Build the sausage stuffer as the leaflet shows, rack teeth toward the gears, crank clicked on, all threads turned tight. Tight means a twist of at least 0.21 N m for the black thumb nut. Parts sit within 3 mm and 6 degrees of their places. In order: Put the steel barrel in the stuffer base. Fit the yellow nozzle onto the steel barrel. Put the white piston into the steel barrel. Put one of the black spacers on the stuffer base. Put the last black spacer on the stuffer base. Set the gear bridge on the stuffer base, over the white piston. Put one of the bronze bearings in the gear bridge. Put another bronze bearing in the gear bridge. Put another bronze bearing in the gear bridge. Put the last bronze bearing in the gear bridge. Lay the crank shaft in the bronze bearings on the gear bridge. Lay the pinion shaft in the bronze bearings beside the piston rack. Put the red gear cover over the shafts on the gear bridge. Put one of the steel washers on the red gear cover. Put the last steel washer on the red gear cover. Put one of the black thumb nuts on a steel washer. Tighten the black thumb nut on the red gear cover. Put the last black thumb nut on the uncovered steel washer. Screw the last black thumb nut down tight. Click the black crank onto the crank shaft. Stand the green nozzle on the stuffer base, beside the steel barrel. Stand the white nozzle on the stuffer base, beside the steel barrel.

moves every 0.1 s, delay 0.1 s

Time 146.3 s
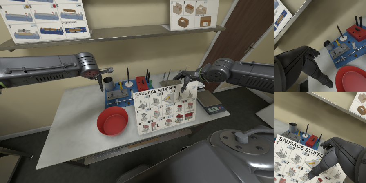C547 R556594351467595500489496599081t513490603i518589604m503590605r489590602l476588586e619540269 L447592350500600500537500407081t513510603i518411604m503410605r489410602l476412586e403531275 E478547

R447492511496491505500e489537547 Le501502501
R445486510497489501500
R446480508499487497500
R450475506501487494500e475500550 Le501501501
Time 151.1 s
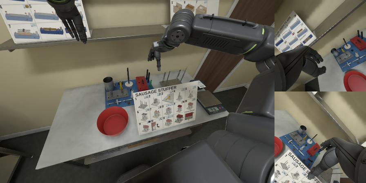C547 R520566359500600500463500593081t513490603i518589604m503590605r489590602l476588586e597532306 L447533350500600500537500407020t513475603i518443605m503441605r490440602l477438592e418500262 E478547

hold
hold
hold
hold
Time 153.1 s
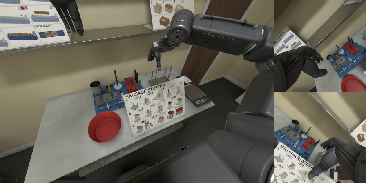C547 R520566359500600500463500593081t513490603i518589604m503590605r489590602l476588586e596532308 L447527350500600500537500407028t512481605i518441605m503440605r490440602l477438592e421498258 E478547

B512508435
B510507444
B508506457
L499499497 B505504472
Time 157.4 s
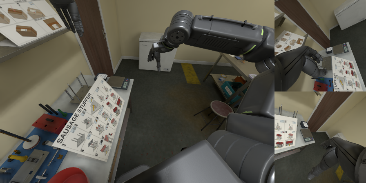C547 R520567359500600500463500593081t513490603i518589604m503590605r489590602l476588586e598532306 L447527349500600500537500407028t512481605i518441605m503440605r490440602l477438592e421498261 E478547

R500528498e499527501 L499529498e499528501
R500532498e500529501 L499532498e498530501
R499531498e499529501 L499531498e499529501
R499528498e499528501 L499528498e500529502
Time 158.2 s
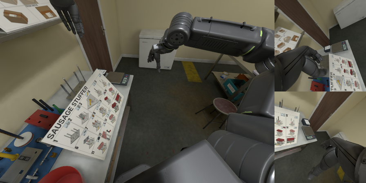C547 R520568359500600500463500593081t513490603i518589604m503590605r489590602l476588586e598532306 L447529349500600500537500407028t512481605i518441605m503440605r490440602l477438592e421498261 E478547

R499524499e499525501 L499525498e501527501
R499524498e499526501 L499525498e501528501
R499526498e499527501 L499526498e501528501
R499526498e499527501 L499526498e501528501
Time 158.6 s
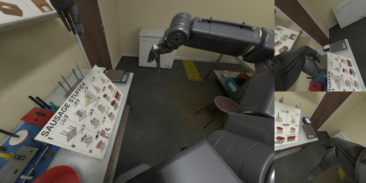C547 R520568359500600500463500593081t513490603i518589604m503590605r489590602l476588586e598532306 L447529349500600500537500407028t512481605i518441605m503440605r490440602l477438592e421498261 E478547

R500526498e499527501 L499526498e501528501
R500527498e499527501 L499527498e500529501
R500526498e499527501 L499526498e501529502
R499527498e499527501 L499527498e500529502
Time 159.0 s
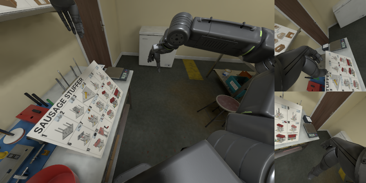C547 R520568359500600500463500593081t513490603i518589604m503590605r489590602l476588586e598532306 L447529349500600500537500407028t512481605i518441605m503440605r490440602l477438592e421498261 E478547

R499527499e499527501 L499527498e500529502
R499527499e499527501 L500527498e500528502
R499525499e499526501 L500525498e501527501
R499525498e499526501 L499526498e501527501
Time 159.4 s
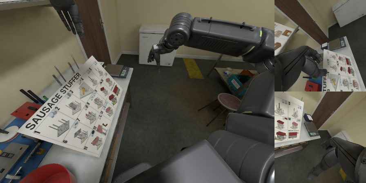C547 R520568359500600500463500593081t513490603i518589604m503590605r489590602l476588586e598532306 L447529349500600500537500407028t512481605i518441605m503440605r490440602l477438592e420498261 E478547

R500526498e499527501 L499526498e501528501
R500526498e499527501 L499526498e501529501
R500526498e499527501 L499526498e501529502
R499526499e499527501 L500527498e501529502
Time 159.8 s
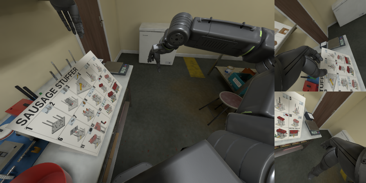C547 R520568359500600500463500593081t513490603i518589604m503590605r489590602l476588586e598532306 L447529349500600500537500407028t512481605i518441605m503440605r490440602l477438592e421498261 E478547

R499524499e499527501 L500525498e501529502
R499521499e498525501 L499521498e503528502
R499515498e499519500 L499515498e503522501
R500509498 L499509498
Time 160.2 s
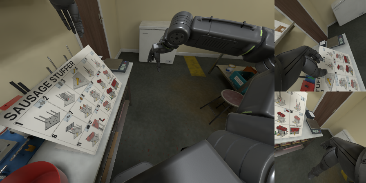C547 R520567359500600500463500593081t513490603i518589604m503590605r489590602l476588586e598532306 L447528349500600500537500407028t512481605i518441605m503440605r490440602l477438592e421498261 E478547

hold
hold
hold
E503499
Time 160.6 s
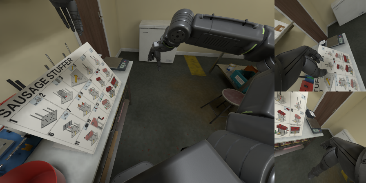C547 R520566359500600500463500593081t513490603i518589604m503590605r489590602l476588586e598532306 L447527349500600500537500407028t512481605i518441605m503440605r490440602l477438592e421498261 E478547

E518495
E546487
E580478
E611469
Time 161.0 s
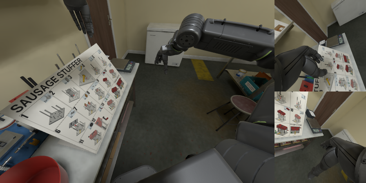C545 R533567355500600500473500596081t513490603i518589604m503590605r489590602l476588586e605532295 L460527354500600500527500404028t512481605i518441605m503440605r490440602l477438592e425499268 E484545

E634462
E645459
E644459
E629464
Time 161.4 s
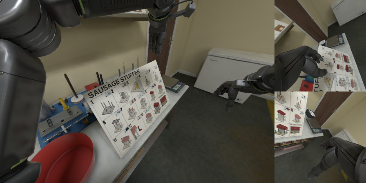C536 R594570316500600500528500596081t513490603i518589604m503590605r489590602l476588586e622535227 L531530354500600500472500404028t512481605i518441605m503440605r490440602l477438592e456502301 E516536

E604471
E569481
hold
hold
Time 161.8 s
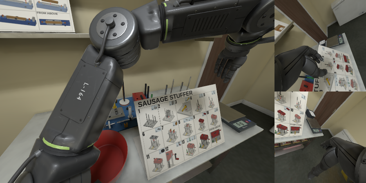C529 R621572268500600500566500575081t513490603i518589604m503590605r489590602l476588586e610538175 L580533329500600500434500425028t512481605i518441605m503440605r490440602l477438592e489504311 E541529

hold
hold
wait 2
L497501501
L489505509500497499500
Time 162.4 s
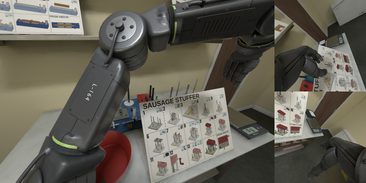C529 R622572264500600500568500573081t513490603i518589604m503590605r489590602l476588586e608538171 L583533326500600500432500427028t512481605i518441605m503440605r490440602l477438592e492504311 E543529

L479510519500494499500e481496505
L466517531499490499500e470495510
L457522540499488498500e463498515
L451525545498486498500
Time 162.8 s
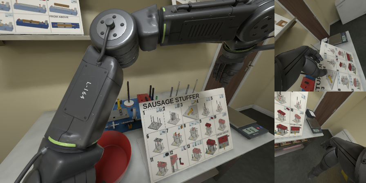C529 R622572264499600500568500573081t513490603i518589604m503590605r489590602l476588586e608538172 L576537333501600500437500422028t512481605i518441605m503440605r490440602l477438592e486503313 E543529

L450526547499486498500
L450526548499485498500
L450527548499485498500
L449527548499485498500
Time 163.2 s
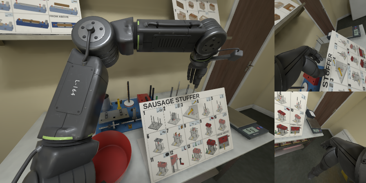C529 R622572264500600500568500573081t513490603i518589604m503590605r489590602l476588586e608538171 L561545348504600499451501413028t512481605i518441605m503440605r490440602l477438592e473505320 E543529

L449527548499485498500
L449527548499485498500
L449527547499485498500
L450527547499485499500
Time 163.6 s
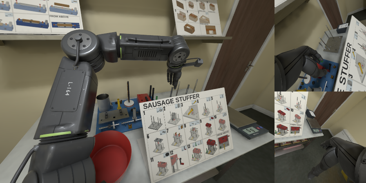C529 R622572264500600500568500573081t513490603i518589604m503590605r489590602l476588586e608538171 L545554364507600498466501406028t513481605i518441605m503440605r490440602l477438592e460511327 E543529

L450527547499485499500e469529517
L450527547499485498500e471530515
L449527547499485498500
L449527548499485498500e474532512
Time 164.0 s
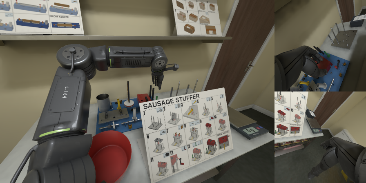C529 R622572264500600500568500573081t513490603i518589604m503590605r489590602l476588586e608538171 L529563379510600498482500402028t513481605i518441605m503440605r490440602l477438592e449519332 E543529

L450527547499485498500
L450527547499485498500
L449527546499485498500e482531508
L446526543499484498500
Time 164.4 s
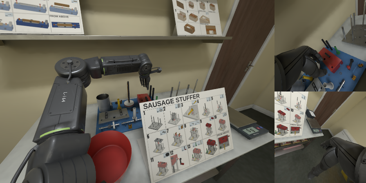C529 R622572264500600500568500573081t513490603i518589604m503590605r489590602l476588586e608538171 L514572395512599498498498400028t512481605i518441605m503440605r490440602l477438592e441529335 E543529

L443525540499483498500
L440523535500482498500e479527501
L436522529499481498500
L433520523499480498500
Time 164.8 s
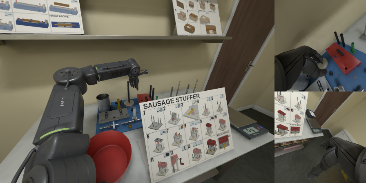C529 R622572264500600500568500573081t513490603i518589604m503590605r489590602l476588586e608538171 L496580408515599499517496402028t513481605i518441605m503440605r490440602l477438592e434538336 E543529

L431519518499480497500
L430518515499479498500
L430518514499480498500
L429517513499479498500
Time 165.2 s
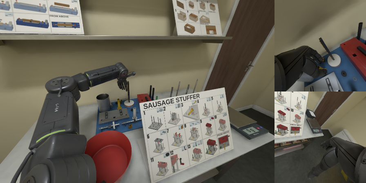C529 R622572264500600500568500573081t513490603i518589604m503590605r489590602l476588586e609538171 L474586414519598501538494408028t513481605i518441605m503440605r490440602l477438592e426546334 E543529

L429517513499479497500
L429516513499479497500
L429517513498479497500
L429517513498479498500
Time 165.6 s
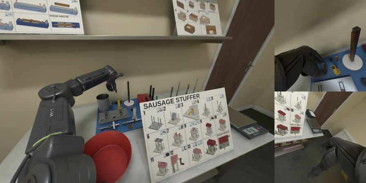C529 R622572264500600500568500573081t513490603i518589604m503590605r489590602l476588586e609538171 L451592419522598504558490419028t512481605i518441605m503440605r490440602l477438592e419552331 E543529

L430517513499479498500
L430516512499480498500
L431516512499480498500
L439513511499482498500
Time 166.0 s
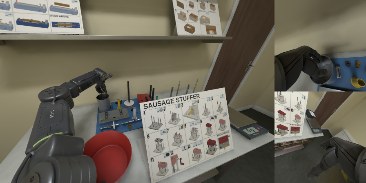C529 R622572264500600500568500573081t513490603i518589604m503590605r489590602l476588586e609538171 L428598424524597507575486435028t512481605i518441605m503440605r490440602l477438592e418555331 E543529

L450510509500485499500
L468505506500490499500
hold
hold
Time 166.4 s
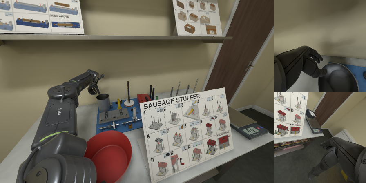C529 R622572264500600500568500573081t513490603i518589604m503590605r489590602l476588586e609538171 L413602427525597509584484448028t512481605i518441605m503440605r490440602l477438592e423555334 E543529

L499498499501499501500
hold
hold
hold
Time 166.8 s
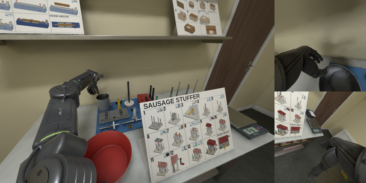C529 R622572264500600500568500573081t513490603i518589604m503590605r489590602l476588586e609538171 L412602427524597510584484449028t512481605i518441605m503440605r490440602l477438592e424555334 E543529

L501499499
hold
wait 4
L501507498
L502517497
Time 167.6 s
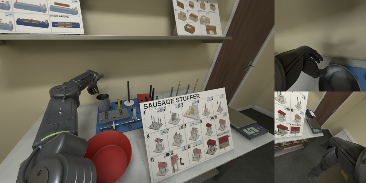C529 R622572264500600500568500573081t513490603i518589604m503590605r489590602l476588586e609538171 L412602428524597510584484449028t512481605i518441605m503440605r490440602l477438592e424555334 E543529

L503528496
L504533496
L503533497
L502530497
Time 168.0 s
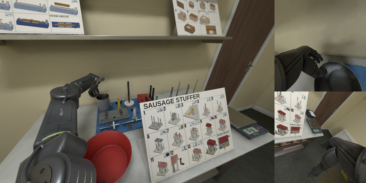C529 R622572264500600500568500573081t513490603i518589604m503590605r489590602l476588586e609538171 L413609427524597510585485449028t512481605i518441605m503440605r490440602l477438592e423557334 E543529

L501525498
L500519498
L500511498
L500505498
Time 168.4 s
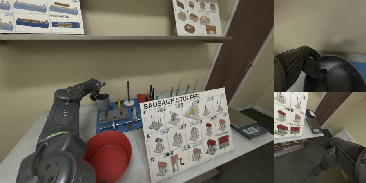C529 R622572264500600500568500573081t513490603i518589604m503590605r489590602l476588586e609538171 L413619427524597510584485449028t512481605i518441605m503440605r490440602l477438592e424560335 E543529

hold
hold
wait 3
L501498499
L502498498
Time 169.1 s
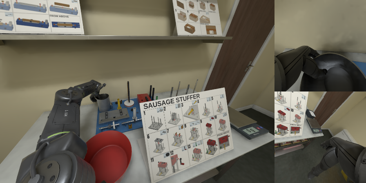C529 R622572264500600500568500573081t513490603i518589604m503590605r489590602l476588586e609538171 L413620427524597510584484449028t512481605i518441605m503440605r490440602l477438592e424560335 E543529

L503498498
L502498498
hold
hold
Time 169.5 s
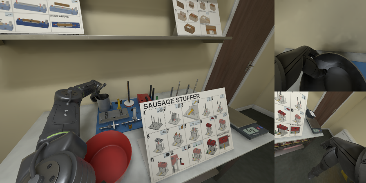C529 R622572264500600500568500573081t513490603i518589604m503590605r489590602l476588586e609538171 L414620427524597510585485449028t512481605i518441605m503440605r490440602l477438592e424560335 E543529

Lt500496500i500503500m500504500r500504500l500503500
Lt500494500i500505500m500505500r500505500l500505500
Lt500494500i500505500m500505500r500505500l500505500
Lt500495500i500505500m500505500r500505500l500505500
Lt500495500i500505500m500505500r500505500l500505500
Lt500495500i500505500m500506500r500505500l500505500
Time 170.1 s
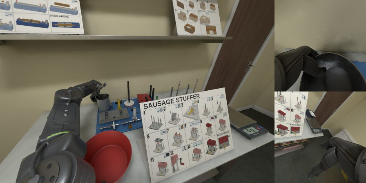C529 R622572264500600500568500573081t513490603i518589604m503590605r489590602l476588586e609538171 L414620427524597510584484449016t513475605i518446605m503446605r490446602l477444592e424560335 E543529

Lt500495500i500505500m500506500r500505500l500505500
Lt500495500i500505500m500506500r500505500l500505500
Lt500495500i500506500m500506500r500505500l500505500
Lt500495500i500504500m500503500r500506500l500505500
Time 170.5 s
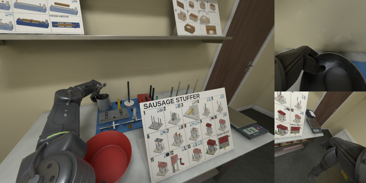C529 R622572264500600500568500573081t513490603i518589604m503590605r489590602l476588586e609538171 L414620427524597510584484449004t513469605i518452606m503453606r490452602l477450592e424560335 E543529

Lt500495498i500504498m500502498r500507500l500506500
Lt502479490i499512494m500506496
Lt505465477i498520489m501511494
Lt507460469i498525485m501513492
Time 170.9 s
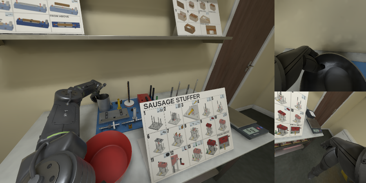C529 R622572264500600500568500573081t513490603i518589604m503590605r489590602l476588586e609538171 L414620427524597510585484449000t513465604i518454605m503455605r489459603l476457592e424560335 E543529

L500498498t507462470
Lt507462470m500515491r500501499l501501500
Lt507462471r502507496
L499493498i498525485
L498484498
